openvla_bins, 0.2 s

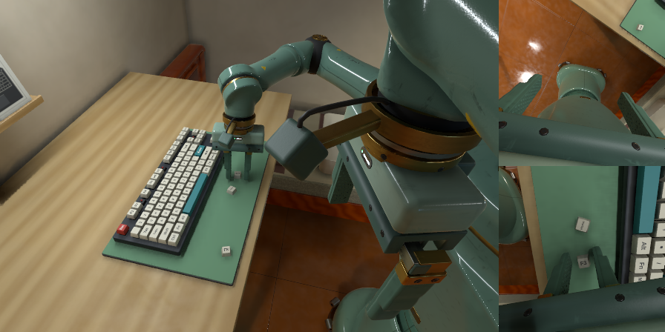R -28 17 727, -4 83 55, -100 -6 1, 31. L 102 71 286, -3 73 69, -8 -68 72, 110. Base. Camera 537, 3 -73 -69

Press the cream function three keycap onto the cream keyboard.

129 128 128 128 127 126 56 128 128 128 128 128 128 255 128 128 128
